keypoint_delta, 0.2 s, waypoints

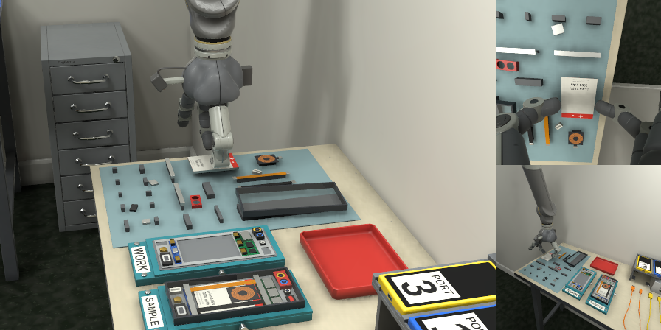R -51 561 1203, 0 100 0, -24 0 97, 52, tips 0 -39 162, 30 125 157, 0 37 164, -30 125 157. Base. Camera 590, 1 44 90, 100 -1 0

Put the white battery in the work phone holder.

R500502500501500495499500504t500500500i500500500m500500500r500500500 B500500500
